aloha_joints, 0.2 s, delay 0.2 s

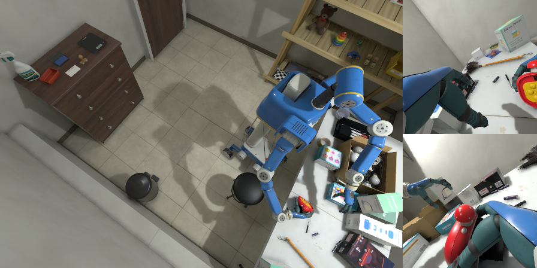R joints 5 39 -1 57 130 -73 -26, 490 -342 59, -5 98 -18, 100 5 0, 96, tips 15 -24 117, 21 104 123, 4 104 126. L joints 94 15 -108 75 29 -18 98, 601 -218 169, 10 -31 -95, -69 66 -29, 85, tips 15 3 124, 21 -97 125, 4 -97 125. Torso joints 626. Base. Camera -11 -936 1531, -26 28 -92, 70 71 2
[1.646, 0.267, -1.881, 1.315, 0.500, -0.307, 1.706, 0.88, 0.015, 0.003, 0.124, 0.021, -0.097, 0.125, 0.004, -0.097, 0.125, 0.079, 0.675, -0.012, 1.001, 2.267, -1.270, -0.460, 1.00, 0.015, -0.024, 0.117, 0.021, 0.104, 0.123, 0.004, 0.104, 0.126, 0.626, 0.000, 0.000, 0.000]

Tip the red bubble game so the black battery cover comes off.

[1.644, 0.267, -1.881, 1.314, 0.499, -0.306, 1.706, 0.88, 0.015, 0.003, 0.124, 0.021, -0.097, 0.125, 0.004, -0.097, 0.125, -0.021, 0.809, -0.080, 1.324, 2.119, -1.016, -0.370, 1.00, 0.014, -0.013, 0.120, 0.020, 0.088, 0.126, 0.004, 0.093, 0.127, 0.626, 0.000, 0.000, 0.000]
